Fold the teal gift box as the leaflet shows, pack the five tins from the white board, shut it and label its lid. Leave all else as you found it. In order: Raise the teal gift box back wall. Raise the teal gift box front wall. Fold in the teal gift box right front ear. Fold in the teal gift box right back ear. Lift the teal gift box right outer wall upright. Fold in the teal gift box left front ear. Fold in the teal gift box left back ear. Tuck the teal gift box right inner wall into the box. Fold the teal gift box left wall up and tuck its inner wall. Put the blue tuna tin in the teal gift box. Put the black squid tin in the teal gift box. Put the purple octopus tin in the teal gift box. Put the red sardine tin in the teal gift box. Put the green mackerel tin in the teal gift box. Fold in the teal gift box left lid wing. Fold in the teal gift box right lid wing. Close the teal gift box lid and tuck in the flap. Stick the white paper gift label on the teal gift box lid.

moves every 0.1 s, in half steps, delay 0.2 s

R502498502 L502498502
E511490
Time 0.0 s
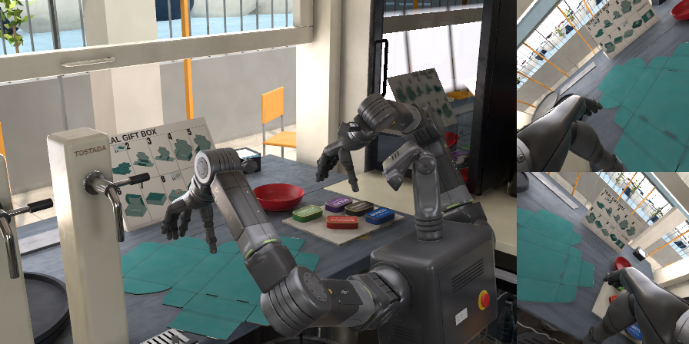C518 R543626610500600500432500573096t515488623i521606624m504606625r487607622l472604602e608602651 L459636546500600500569500427096t515512623i521394624m504394625r487393622l472396602e509634476

E536467
E569437
E595413
E603406
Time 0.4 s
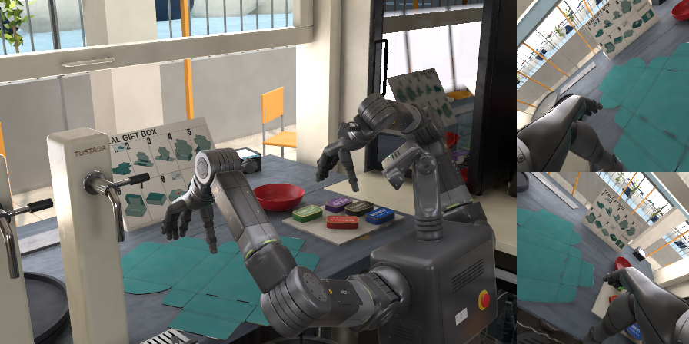C518 R543626610500600500432500573096t515488623i521606624m504606625r487607622l472604602e608602651 L459636546500600500569500427096t515512623i521394624m504394625r487393622l472396602e509634476

E589419
E558447
hold
R501500503
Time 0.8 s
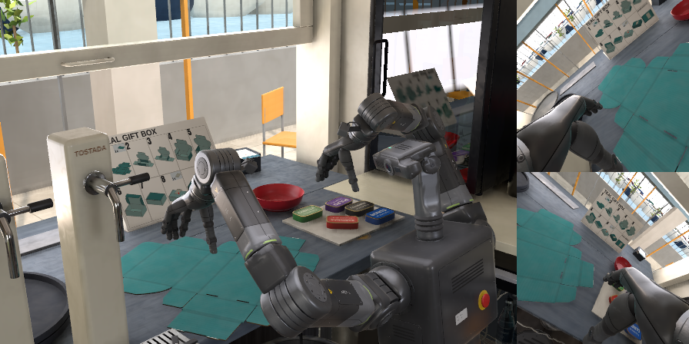C518 R543626609500600500432500573096t515488623i521606624m504606625r487607622l472604602e608602651 L459636546500600500569500427096t515512623i521394624m504394625r487393622l472396602e509634476

hold
hold
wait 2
R502498501 L501496503
R504490500e494496498 L502490501e498496499
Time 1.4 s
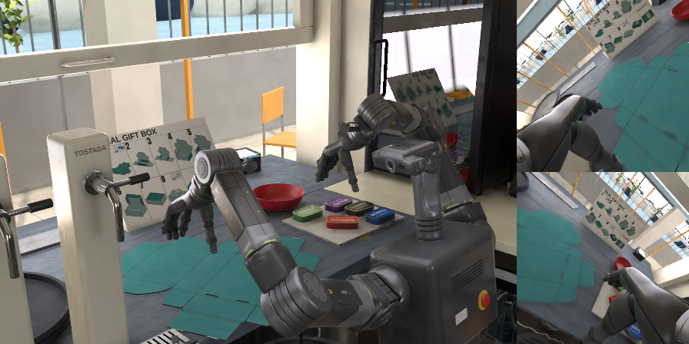C518 R543627610500600500432500573096t515488623i521606624m504606625r487607622l472604602e608602651 L459636546500600500569500427096t515512623i521394624m504394625r487393622l472396602e509634476

R504478500e492488499 L504478500e497488497
R504466500e492478499 L505466498e498474495
R504458500e493468495 L504454500501500503500e500460494
R504448500502500501500e497462492 L504446500e504450495
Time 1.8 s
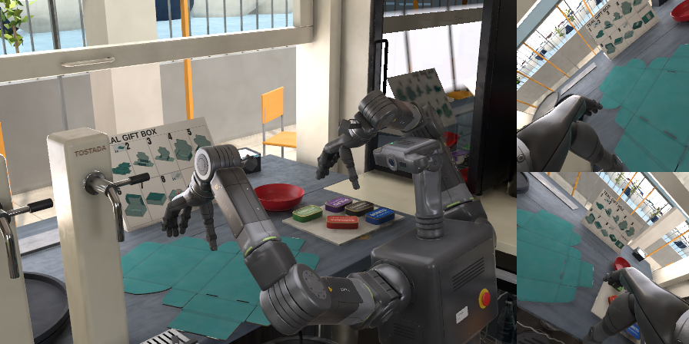C518 R544623609500600500432500573096t515488623i521606624m504606625r487607622l472604602e607600651 L459633546500600500569500427096t515512623i521394624m504394625r487393622l472396602e509631476

R503442499e497458490 L504442501e505444498
R502446501e499458491 L502446501e503444497
R501452503e500458494 L501450503e503448497
R500456504e501460496 L499456504e501450496
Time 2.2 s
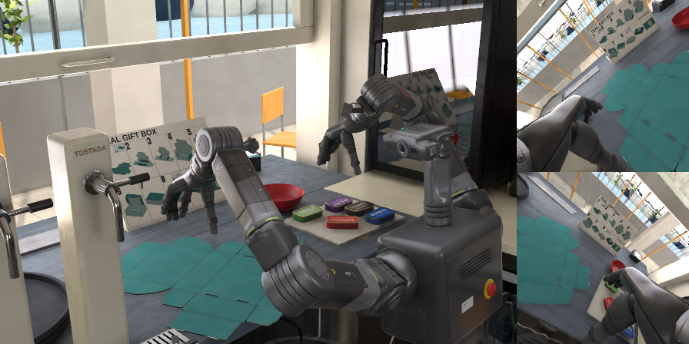C518 R544612609500600501432499573096t515488623i521606624m504606625r487607622l472604602e607592649 L460622545499600501569501427096t515512623i521394624m504394625r487393622l472396602e510620475

R500456504e501460496 L500454504e503450497
R499454504e500458494 L500452504500500500500e503450497
R499456504e501458496 L501454503e501452496
R501454503e501456496 L501454503e501450496
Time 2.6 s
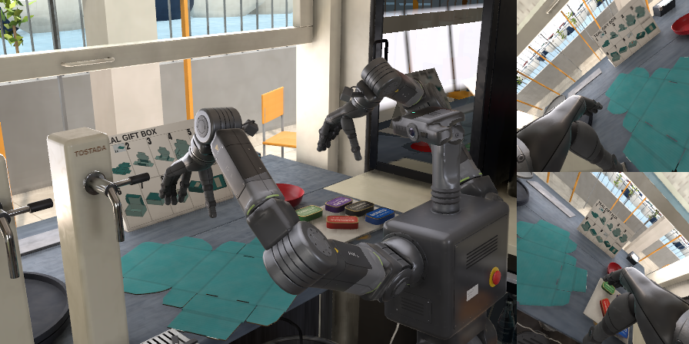C518 R544603609500600501432499573096t515488623i521606624m504606625r487607622l472604602e608584648 L460613545499600501568501427096t515512623i521394624m504394625r487393622l472396602e511610475

R501454503e501456496 L499454502e501450496
R500452504e500456496 L499452504e501450498
R500452504e500458496 L500452504e500450500
R500454504498500499500e499458497 L500452506e500452500
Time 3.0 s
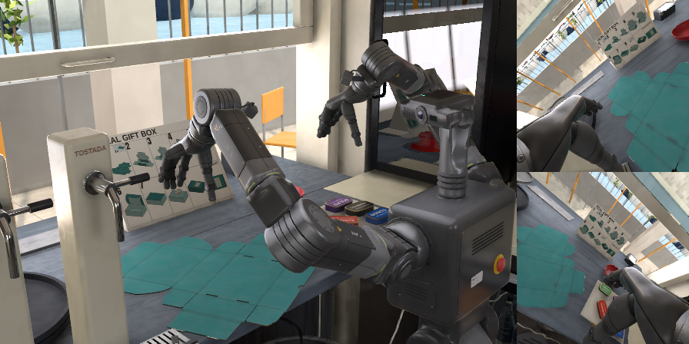C518 R544594609500600501432499573096t515488623i521606624m504606625r487607622l472604602e608575648 L460604545499600501568501427096t515512623i521394624m504394625r487393622l472396602e512599474

R499454504e499458497 L500452504e500450500
R499456504e497458497 L499456504498500499500e498454499
R499456504e496458499 L499456504e498454499
R500454504e496458499 L500456504e498456499
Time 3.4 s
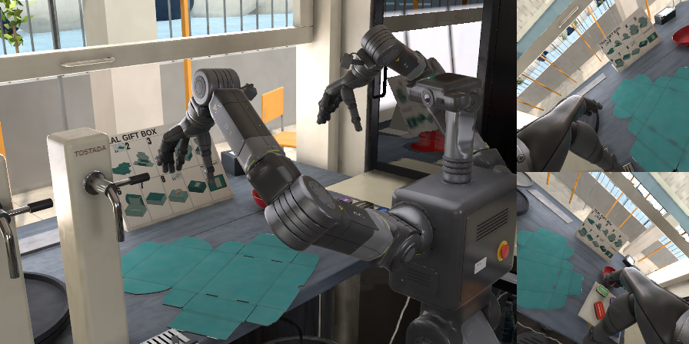C518 R544585609500600500431500573096t515488623i521606624m504606625r487607622l472604602e608567648 L459595546499600500568501427096t515512623i521394624m504394625r487393622l472396602e512589474

R500458504e496460500 L500458504e497460497
R500468504e494462504 L500466504e495468496
R501480503e494474504 L500478504e495480496
R500490504 L501490503
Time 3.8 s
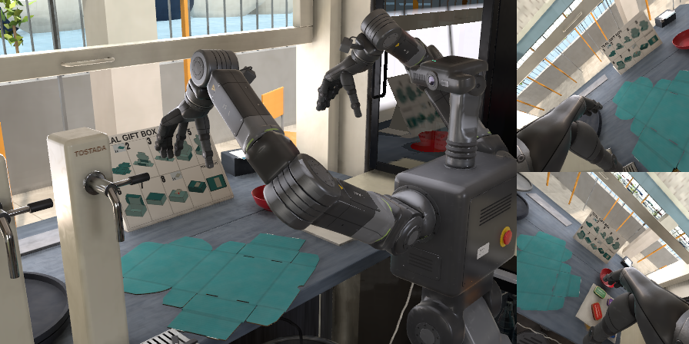C518 R544578609500600500431500573096t515488623i521606624m504606625r487607622l472604602e608559648 L459587546500600500569500427096t515512623i521394624m504394625r487393622l472396602e511581474

hold
L502496501
hold
hold
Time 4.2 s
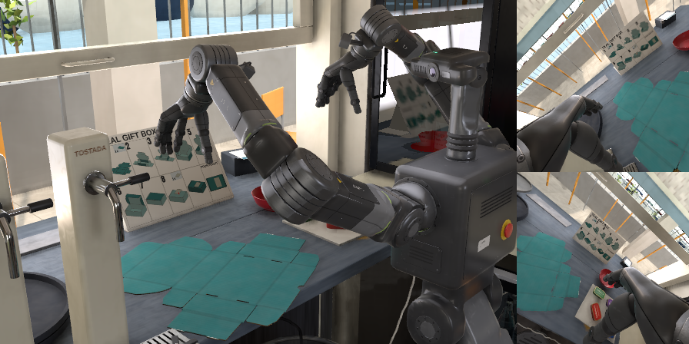C518 R543577610500600500432500573096t515488623i521606624m504606625r487607622l472604602e607558649 L459587546500600500568500427096t515512623i521394624m504394625r487393622l472396602e511580474

hold
E493502
E475508
E448516
E416525
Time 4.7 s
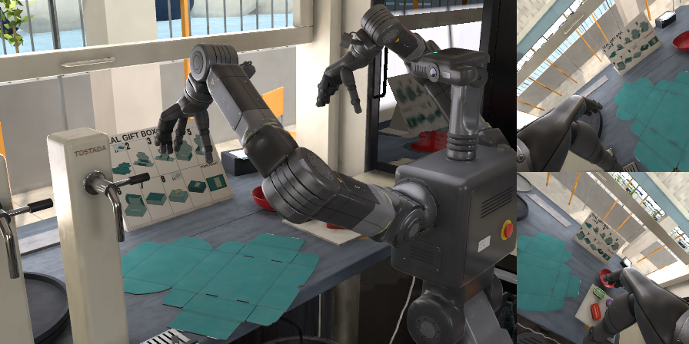C518 R543577610500600500432500573096t515488623i521606624m504606625r487607622l472604602e607558649 L459586546500600500568500427096t515512623i521394624m504394625r487393622l472396602e511580474

E387534
E362541
E343547
E332551
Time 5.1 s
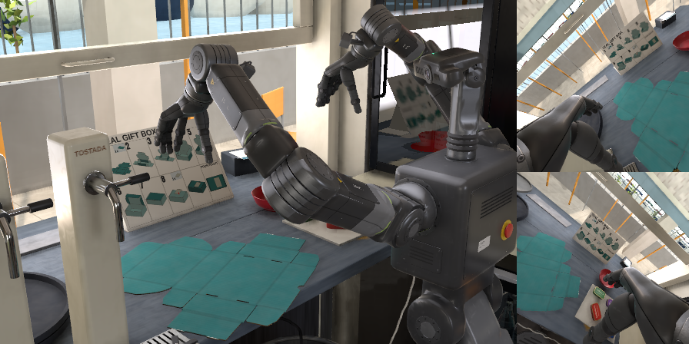C518 R543576610500600500432500573096t515488623i521606624m504606625r487607622l472604602e607557649 L459586546500600500568500427096t515512623i521394624m504394625r487393622l472396602e511580474

E328552
E332551
E344547
E363541
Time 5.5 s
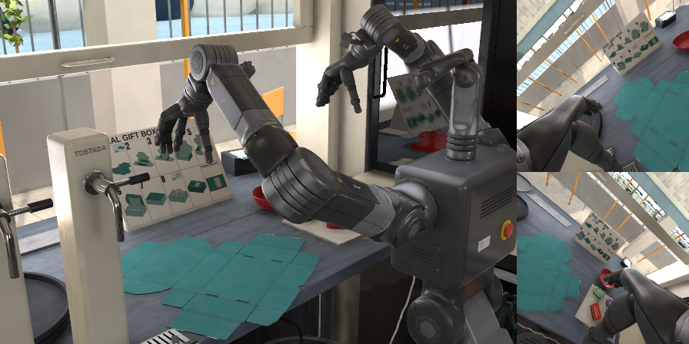C518 R543576610500600500432500573096t515488623i521606624m504606625r487607622l472604602e607557649 L459586546500600500568500427096t515512623i521394624m504394625r487393622l472396602e511580474

E388533
E418524
E452514
hold
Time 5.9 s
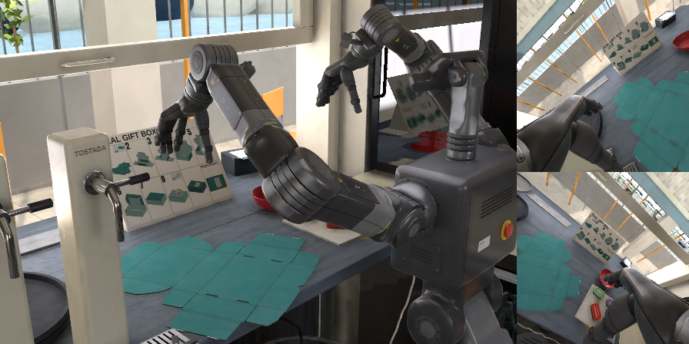C518 R543576610500600500432500573096t515488623i521606624m504606625r487607622l472604602e607557649 L459586546500600500568500427096t515512623i521394624m504394625r487393622l472396602e511580474

hold
hold
hold
hold
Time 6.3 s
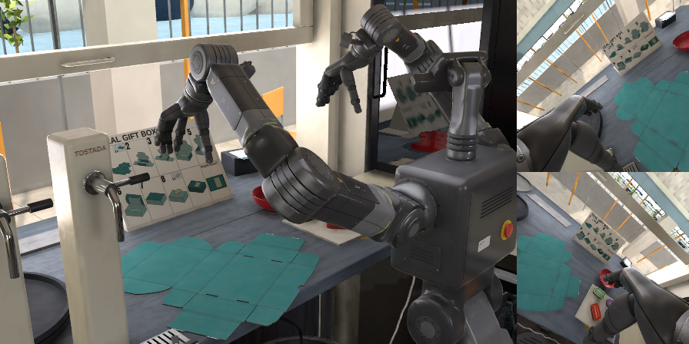C518 R543576610500600500432500573096t515488623i521606624m504606625r487607622l472604602e607557649 L459586546500600500568500427096t515512623i521394624m504394625r487393622l472396602e511580474

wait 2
L500502500500498498500
L493510495502496498500
L484526487503492496500
L478542479505488495500
L472560476506484491500e485556483
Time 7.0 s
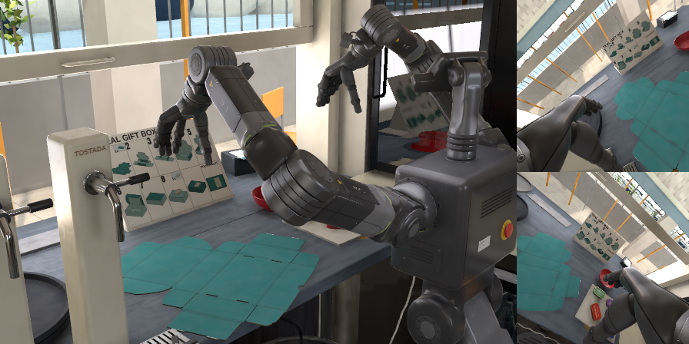C518 R543576610500600500432500573096t515488623i521606624m504606625r487607622l472604602e607557648 L457589545501600501570500429096t515512623i521394624m504394625r487393622l472396602e510583473

L469576482506482491500e483568482
L469590494506482489500e478580488
L473600513506486489500e467592500
L477606536506488489500e460594515
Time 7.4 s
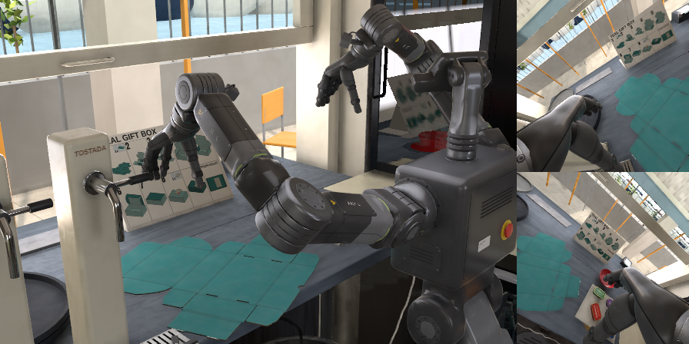C518 R543576609500600500432500573096t515488623i521606624m504606625r487607622l472604602e607557649 L452603541507600506578499438096t515512623i521394624m504394625r487393622l472396602e507596470

L486606564506492491500e454596530
Re496502497 L497598591505496495500e450594547
L510586618504502499500e445588565
L524564641505508505500e446570579
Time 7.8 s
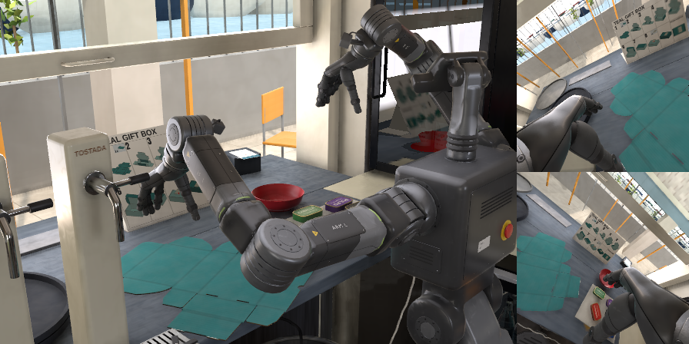C518 R543576610500600500432500573096t515488623i521606624m504606625r487607622l472604602e607558649 L448624551513598511582496442096t515512623i521394624m504394625r487393622l472396602e498615475

L539546654504512509500e448554592
L552524661505516515500e452540599
L565506659504518519500e455518605
L575490649506518523500e464506603
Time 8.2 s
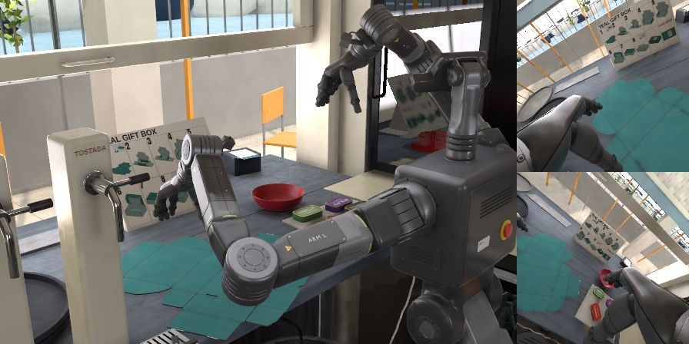C518 R543576610500600500432500573096t515488623i521606624m504606625r487607622l472604602e607558649 L454634580509599514577502436096t515512623i521394624m504394625r487393622l472396602e487627493

L580480634508518524500e471492596
L581472618510518524500e479482588
L577472596508516524500e485476577
L567472576506514522500e490480563
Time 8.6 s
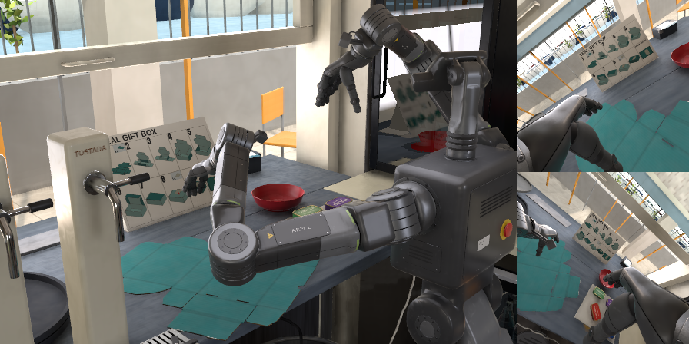C518 R543577610500600500432500573096t515488623i521606624m504606625r487607622l472604602e607558648 L468632608495598517567516428096t515512623i521394624m504394625r487393622l472396602e481626513

L556476558505512517500e494482552
L539484538504508511500e497484534
L524488521503504507500
R504498499
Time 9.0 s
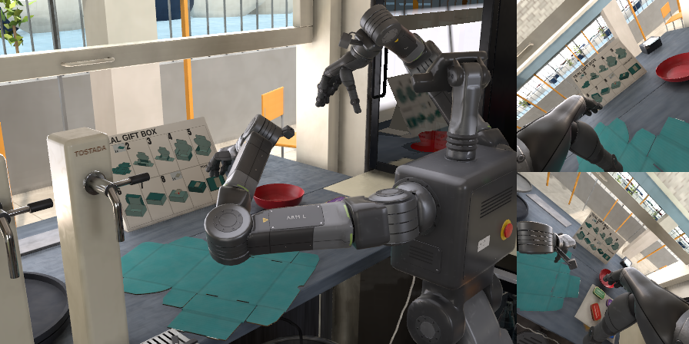C518 R543577610500600500431500573096t515488623i521606624m504606625r487607622l472604602e607558648 L479627621484597521559526423096t515512623i521394624m504394625r487393622l472396602e479622524

hold
hold
hold
hold
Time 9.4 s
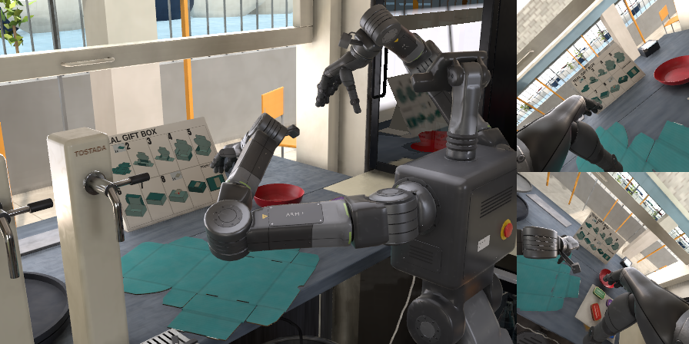C518 R543577610500600500432500573096t515488623i521606624m504606625r487607622l472604602e607558648 L479627622483596522558527423096t515512623i521394624m504394625r487393622l472396602e479621525

hold
L506496501
L506494499
L506494499
hold
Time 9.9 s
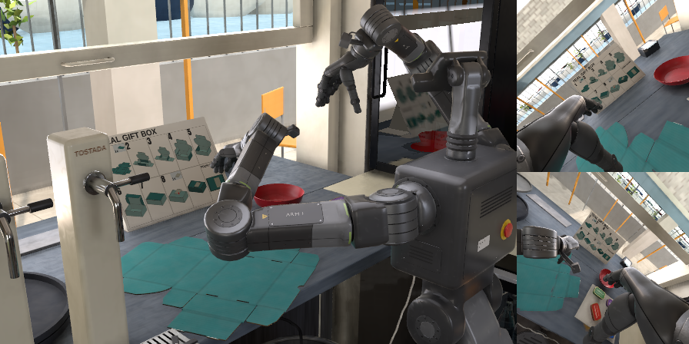C518 R543577610500600500432500573096t515488623i521606624m504606625r487607622l472604602e607558648 L480627622484596522558527423096t515512623i521394624m504394625r487393622l472396602e479621525

hold
L504498501
R502500498498500502500
R501502494494498501500
R498506489489498502500
R495508483483496503500e501504506
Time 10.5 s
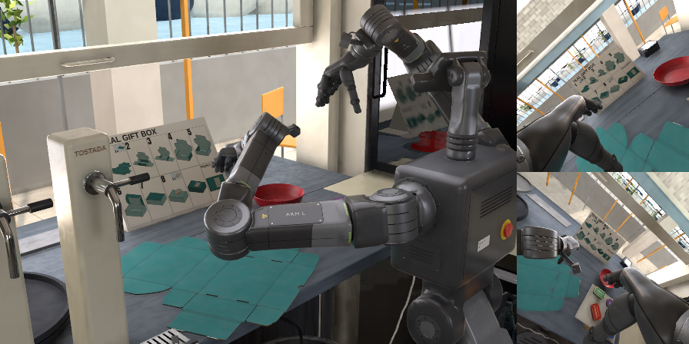C518 R543577610500600499432500573096t515488623i521606624m504606625r487607622l472604602e607558649 L480627622484596522558527423096t515512623i521394624m504394625r487393622l472396602e479621525

R494512477477496504500e504506509
R494514470471496505500e504508513
R493516462464496505500e501514516
R493514454456496506500e501516518
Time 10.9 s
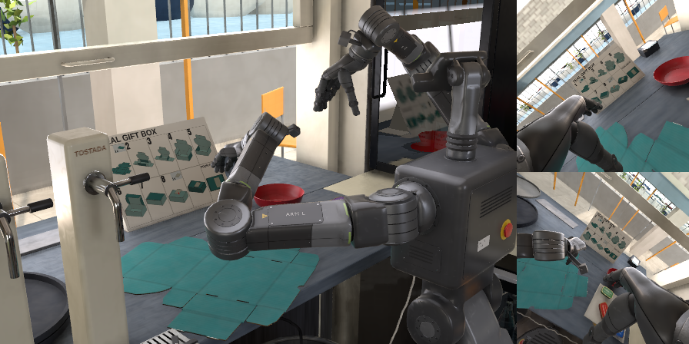C518 R541579605499599487430508571096t515488623i521606624m504606625r487607622l472604602e607559651 L480627622484596522558527423096t515512623i521394624m504394625r487393622l472396602e479621525

R492512447448498504500e502520523
R495506442442500503500e501522525
R498498436437502500500e501524527
R500488435429504499500e503526529
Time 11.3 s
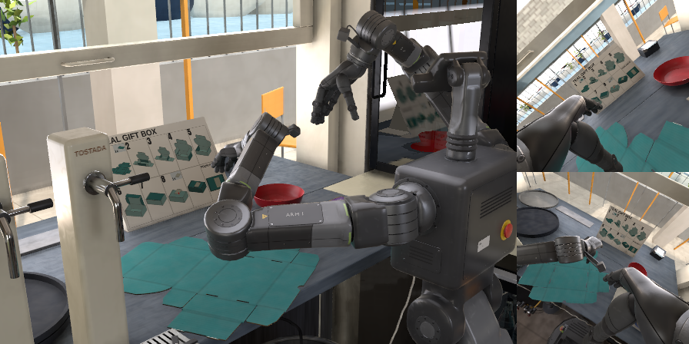C518 R539582595496590457428527564096t515488623i521606624m504606625r487607622l472604602e607563655 L480627622484596522558527423096t515512623i521394624m504394625r487393622l472396602e479621525

R503476433422506495500e504530531
R504464438416510490500e506532532
R505450444411512487500e506534532
R502436456406516482500e508538534
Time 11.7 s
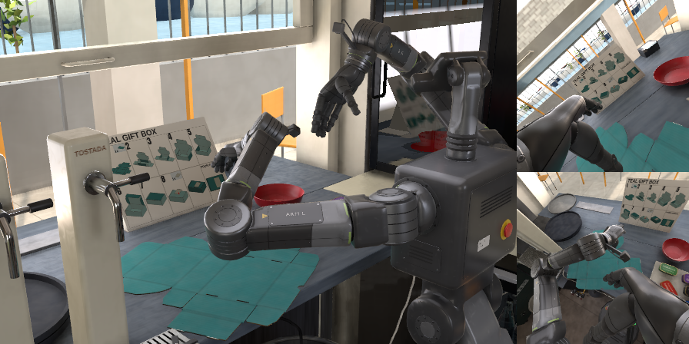C518 R538578580496560420431556546096t515488623i521606624m504606625r487607622l472604602e608568661 L480627622484596522558527423096t515512623i521394624m504394625r487393622l472396602e479621525

R500424469401518475500e510540534
R496414489394520467500e510544534
R488408510393522463500e512544533
R479406537390522456500e512546533
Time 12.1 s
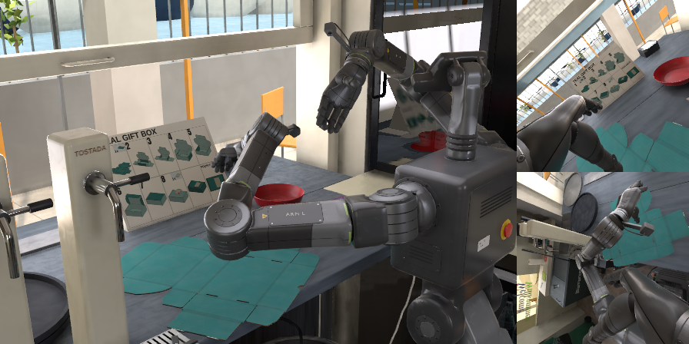C518 R538563571490502401445583507096t515488623i521606624m504606625r487607622l472604602e610576667 L480627622484596522558527423096t515512623i521394624m504394625r487393622l472396602e479621525

R470412561387522452500e512550533
R461424588386524447500e516548532
R454444611385524443500e518554532
R448466633383524441500e519552528
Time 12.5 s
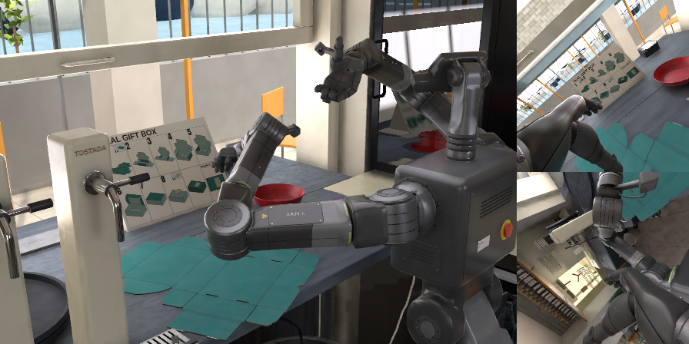C518 R531543580466441427468580450096t515488623i521606624m504606625r487607622l472604602e612584673 L480627622484596522558527423096t515512623i521394624m504394625r487393622l472396602e479621525

R443494646381524440500
R444524654383526439500
R447554659385526439500
R455584658387528440500
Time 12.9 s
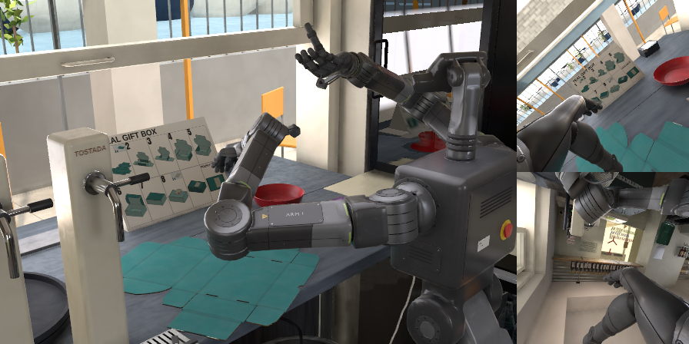C518 R518538609430429491480531407096t515488623i521606624m504606625r487607622l472604602e616594678 L480627622484596522558527423096t515512623i521394624m504394625r487393622l472396602e479621525

R467612650391530442500
R481632643393534443500
R497644630396536445500
R516646617402540448500
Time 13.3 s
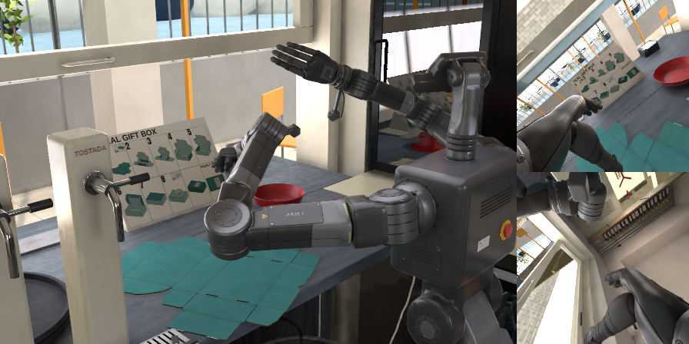C518 R509558642413479545462471412096t515488623i521606624m504606625r487607622l472604602e621603682 L480627622484596522558527423096t515512623i521394624m504394625r487393622l472396602e479621525

R532640608407542454500
R546628601414546459500
R557610595421548464500e521532506
R567594586425550467500e519530506
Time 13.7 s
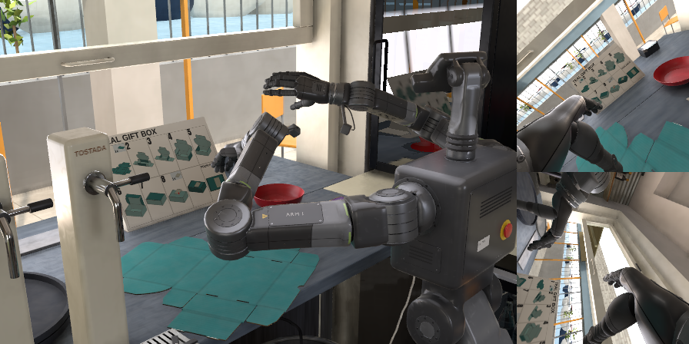C518 R512589665431543559429445457096t515488623i521606624m504606625r487607622l472604602e627610684 L480627622484596522558527423096t515512623i521394624m504394625r487393622l472396602e479621525

R571580577432550471500e518522503
R575568567438548474500e522520504
R573560553443546477500e518516501
R572552540449542478500e516516503
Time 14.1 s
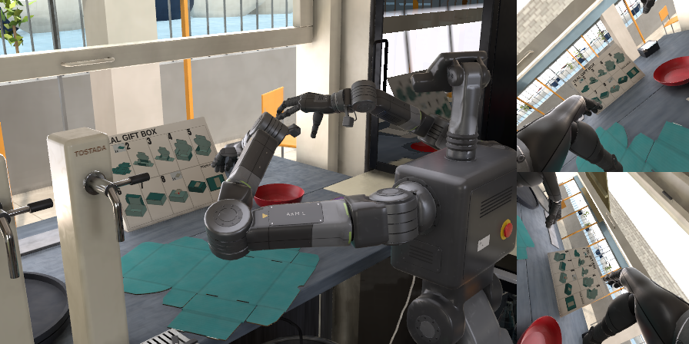C518 R526610682463581545412454511096t515488623i521606624m504606625r487607622l472604602e631616685 L480627622484596522558527423096t515512623i521394624m504394625r487393622l472396602e479621525

R567540531457536479500e514510501
R564542525461532480500e514516503
R558524517469528484500e512508500 Le500498502
R551526510472524484500e510508500 L502502498500500500500
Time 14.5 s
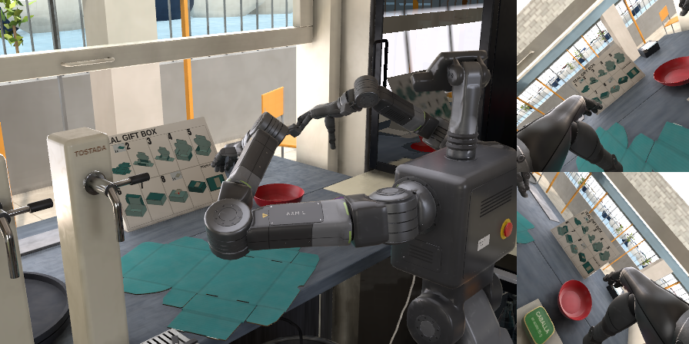C518 R540621689486597521414477547096t515488623i521606624m504606625r487607622l472604602e635619686 L480627622484596521558527423096t515512623i521394624m504394625r487393622l472396602e479621525

R542514506478520488500e508504500
R532516504482516490500e504508501
R524512503487510491500
R516502499493506495500
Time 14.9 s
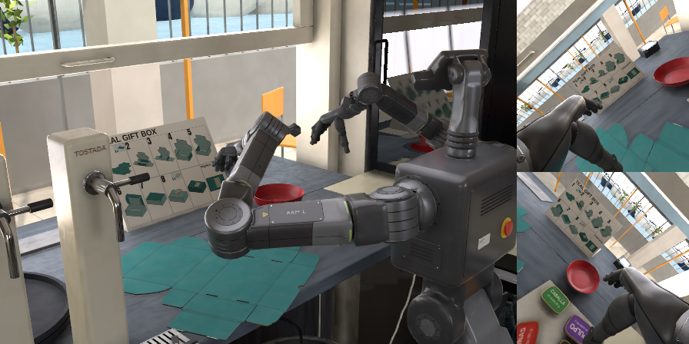C518 R550626690497600505422495562096t515488623i521606624m504606625r487607622l472604602e637620686 L480626622483596522558528423096t515512623i521394624m504394625r487393622l472396602e479621525

R509496498
hold
hold
hold
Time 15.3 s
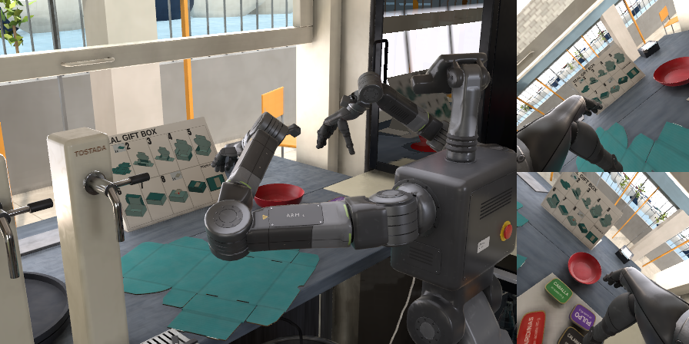C518 R553627690500600500424500566096t515488623i521606624m504606625r487607622l472604602e637621686 L480626622483596522558527423096t515512623i521394624m504394625r487393622l472396602e479622525

hold
R502498498
hold
R505496497
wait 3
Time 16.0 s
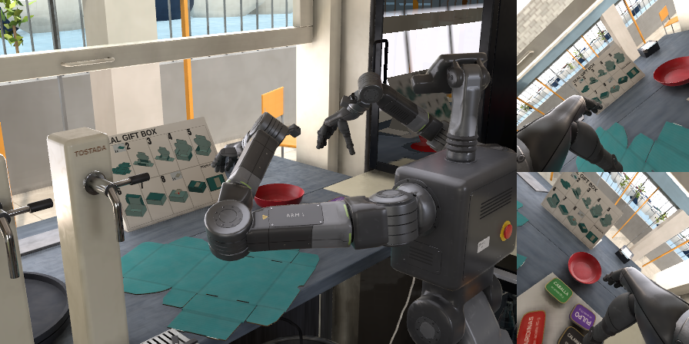C518 R553627690500600500424500565096t515488623i521606624m504606625r487607622l472604602e637621686 L480627622483596522558527423096t515512623i521394624m504394625r487393622l472396602e479622525

B499500502
B496501511
B491503526
B485505542
B480507555
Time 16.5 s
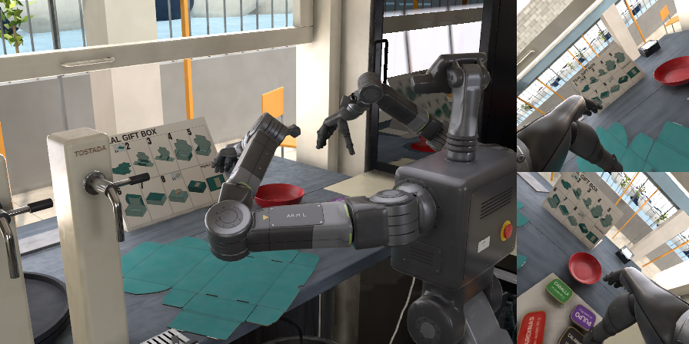C518 R551627689500600500423500564096t515488623i521606624m504606625r487607622l472604602e634621685 L479627620483596521559527424096t515512623i521394624m504394625r487393622l472396602e481622520

B476508565
B473508572
B472508575
B472508575
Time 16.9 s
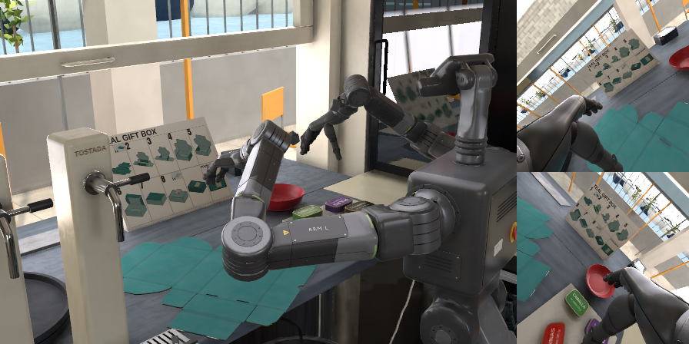C518 R536627670500600500414500551096t515488623i521606624m504606625r487607622l472604602e617620680 L476627590480596518571527435096t515512623i521394624m504394625r487393622l472396602e495622490

B474508570
B477507562
B482506551
B487504537
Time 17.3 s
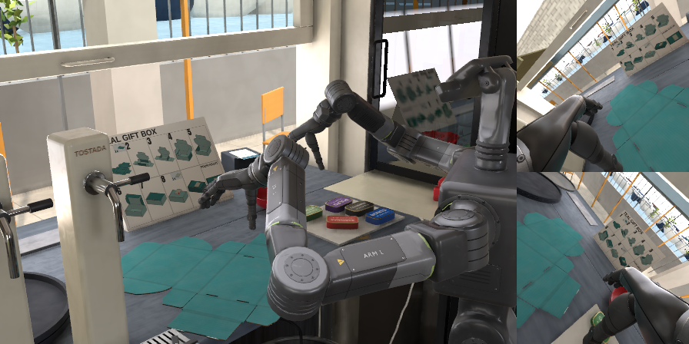C518 R521627643500600500405500532096t515488623i521606624m504606625r487607622l472604602e598620670 L479627553476596514583528451096t515512623i521394624m504394625r487393622l472396602e518622460

B492503521
hold
hold
hold
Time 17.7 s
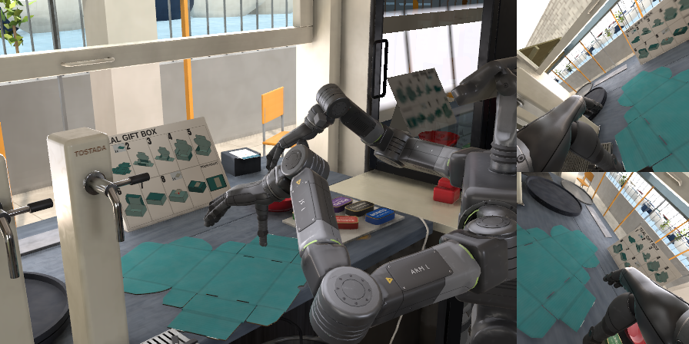C518 R516626630500600500403500523096t515488623i521606624m504606625r487607622l472604602e592621666 L483627536475596512587528459096t515512623i521394624m504394625r487393622l472396602e527622451

hold
hold
hold
E507502
